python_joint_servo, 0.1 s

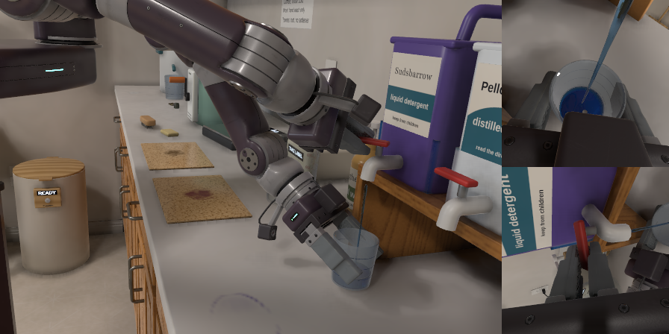R joints -13 76 19 18 -110 -48 -17, 700 117 223, 35 80 -49, -1 -52 -85, 13. L joints -7 77 33 32 -6 -19 4, 729 102 48, 82 -13 -55, -16 -99 -1, 68. Torso joints 907. Camera 842 -507 369, -42 86 -30, 89 46 5
right.servo_j([-0.224, 1.331, 0.326, 0.307, -1.916, -0.839, -0.294])
right.gripper.move(0.013)
left.servo_j([-0.120, 1.342, 0.576, 0.563, -0.099, -0.326, 0.062])
left.gripper.move(0.068)
torso.move(0.907)

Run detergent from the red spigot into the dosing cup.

right.servo_j([-0.225, 1.326, 0.331, 0.308, -1.922, -0.832, -0.300])
right.gripper.move(0.000)
left.gripper.move(0.062)
